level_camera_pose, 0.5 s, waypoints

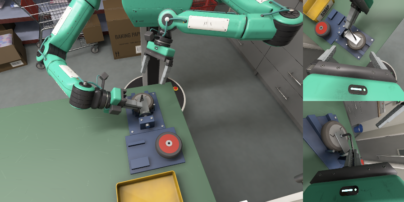R -47 572 402, 85 49 16, 51 -86 -4, 5. L 8 520 514, -27 83 -50, -64 23 73, 110. Base. Camera 673, 0 80 60, 100 -1 0
R488643351585549516551414496005 L502630379473583450436523573110 B500500500

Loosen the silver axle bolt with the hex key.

R489643350585550518551414498000
